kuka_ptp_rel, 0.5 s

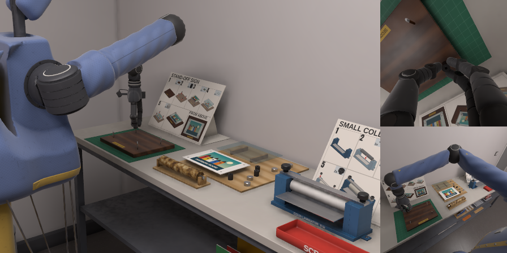R joints 106 -10 -111 80 -70 19 135, 724 289 72, 0 -1 -100, 71 71 0, 7, tips 0 -14 177, 15 16 178, -15 15 178. Torso joints 693. Camera -678 -1639 766, 64 71 -29, 74 -67 1

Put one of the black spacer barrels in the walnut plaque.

PTP_REL {A1 -0.83, A2 -0.12, A3 -0.36, A4 -0.23, A5 0.33, A6 -0.69, A7 -0.07}
GRIP(0.0)
